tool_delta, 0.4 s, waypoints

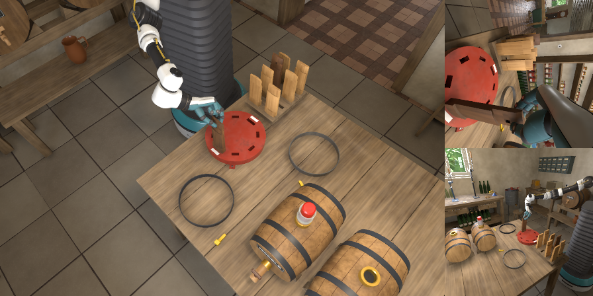R -69 940 684, 50 72 -48, 70 -1 71, 8, tips 15 36 124, 24 59 125, 7 59 125, -10 43 56, -22 42 51. Base. Camera 1909, -4 85 52, 100 5 0

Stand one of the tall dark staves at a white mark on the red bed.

R500500500500500500515t500491500i500509500m499509500r500499502l500499501 B500500500
